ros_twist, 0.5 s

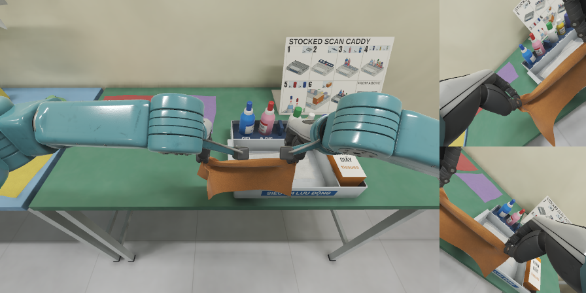R 424 -167 207, 0 0 -100, 100 -1 0, 0, tips 19 42 123, 22 53 126, 5 42 123. L 425 36 207, 0 0 -100, -100 1 0, 0, tips 19 -43 123, 22 -56 126, 5 -42 122. Base. Head 0 49. Camera 134 -2 577, 66 0 -75, 0 -100 0

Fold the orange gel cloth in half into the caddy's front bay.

right_twist: {linear: {x: 0.000, y: 0.000, z: 0.000}, angular: {x: 0.00, y: 0.00, z: 0.00}}
right_gripper: {position: 0.000}
right_thumb: {thumb_x: 0.000, thumb_y: 0.000, thumb_z: 0.000}
right_index: {index_x: 0.000, index_y: 0.000, index_z: 0.000}
right_middle: {middle_x: 0.000, middle_y: 0.000, middle_z: 0.000}
left_twist: {linear: {x: 0.000, y: 0.000, z: 0.000}, angular: {x: 0.00, y: 0.00, z: 0.00}}
left_gripper: {position: 0.000}
left_thumb: {thumb_x: 0.000, thumb_y: 0.000, thumb_z: 0.000}
left_index: {index_x: 0.000, index_y: 0.000, index_z: 0.000}
left_middle: {middle_x: 0.000, middle_y: 0.000, middle_z: 0.000}
cmd_vel: {linear: {x: 0.002, y: -0.087}, angular: {z: -0.001}}
head: {pan: 0.00, tilt: 0.00}
